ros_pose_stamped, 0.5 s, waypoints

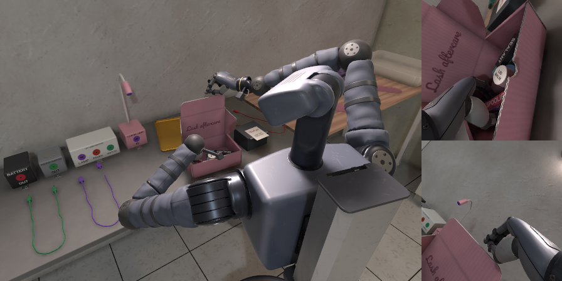R 623 70 1093, 52 48 -71, 52 48 71, 0, tips 16 47 118, 26 52 126, 5 48 124, -10 42 57, -22 41 52. L 538 170 820, 23 24 -94, -85 52 -7, 37, tips 15 -21 125, 24 -73 125, 6 -73 126, -10 -40 66, -21 -39 60. Base. Camera -374 340 1588, 78 -21 -58, -28 -96 -2
right_pose: {position: {x: 0.6233, y: 0.0700, z: 1.0928}, orientation: {x: 0.372, y: 0.845, z: 0.351, w: 0.155}}
right_gripper: {position: 0.0000}
right_thumb: {thumb_x: 0.0156, thumb_y: 0.0474, thumb_z: 0.1184}
right_index: {index_x: 0.0265, index_y: 0.0520, index_z: 0.1263}
right_middle: {middle_x: 0.0045, middle_y: 0.0480, middle_z: 0.1243}
right_ring: {ring_x: -0.0100, ring_y: 0.0421, ring_z: 0.0571}
right_little: {little_x: -0.0215, little_y: 0.0411, little_z: 0.0519}
left_pose: {position: {x: 0.5382, y: 0.1699, z: 0.8202}, orientation: {x: -0.489, y: 0.856, z: 0.048, w: 0.161}}
left_gripper: {position: 0.0372}
left_thumb: {thumb_x: 0.0148, thumb_y: -0.0208, thumb_z: 0.1247}
left_index: {index_x: 0.0239, index_y: -0.0727, index_z: 0.1251}
left_middle: {middle_x: 0.0058, middle_y: -0.0733, middle_z: 0.1258}
left_ring: {ring_x: -0.0097, ring_y: -0.0399, ring_z: 0.0656}
left_little: {little_x: -0.0210, little_y: -0.0393, little_z: 0.0598}
base: {forward: 0.0000, left: 0.0000, turn_left: 0.000}

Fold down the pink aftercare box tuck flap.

right_pose: {position: {x: 0.5730, y: 0.0633, z: 1.0712}, orientation: {x: 0.365, y: 0.824, z: 0.396, w: 0.175}}
right_thumb: {thumb_x: 0.0152, thumb_y: 0.0647, thumb_z: 0.1089}
right_index: {index_x: 0.0218, index_y: 0.0386, index_z: 0.1200}
right_middle: {middle_x: 0.0035, middle_y: 0.0383, middle_z: 0.1180}
right_ring: {ring_x: -0.0100, ring_y: 0.0415, ring_z: 0.0601}
right_little: {little_x: -0.0212, little_y: 0.0404, little_z: 0.0540}
left_pose: {position: {x: 0.5385, y: 0.1698, z: 0.8055}, orientation: {x: -0.490, y: 0.856, z: 0.044, w: 0.158}}
left_gripper: {position: 0.0380}
left_thumb: {thumb_x: 0.0268, thumb_y: -0.0198, thumb_z: 0.1251}
left_index: {index_x: 0.0240, index_y: -0.0727, index_z: 0.1251}
left_middle: {middle_x: 0.0058, middle_y: -0.0733, middle_z: 0.1257}
left_ring: {ring_x: -0.0098, ring_y: -0.0399, ring_z: 0.0657}
left_little: {little_x: -0.0207, little_y: -0.0393, little_z: 0.0599}
base: {forward: 0.0001, left: 0.0000, turn_left: 0.000}
